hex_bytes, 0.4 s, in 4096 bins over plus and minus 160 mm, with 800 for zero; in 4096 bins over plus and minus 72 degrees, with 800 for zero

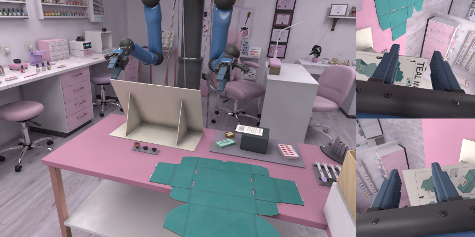R -309 271 1202, -17 49 -86, 9 87 48, 50. L 194 271 1051, -33 48 -81, -19 -88 -45, 50. Base. Camera 546, 1 39 92, 100 -4 0

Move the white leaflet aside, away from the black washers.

80599C8E48008008007827FA6628E4800800800770800800800
